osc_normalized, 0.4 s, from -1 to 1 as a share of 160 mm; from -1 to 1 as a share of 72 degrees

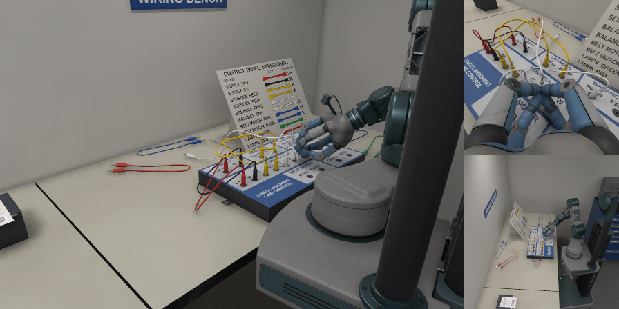R 301 -308 905, 74 36 -57, 1 -85 -52, 5, tips 0 -14 155, 13 0 155, 0 10 153, -9 0 153. Base. Camera -93 601 1317, 53 -75 -41, -82 -58 0

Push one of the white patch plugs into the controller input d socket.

[0.002, 0.001, -0.043, 0.000, 0.000, 0.000, 1.00, 0.000, 0.000, 0.000, 0.000, 0.000, 0.000, 0.000, 0.000, 0.000, 0.000, 0.000, 0.000, 0.000, 0.000, 0.000]
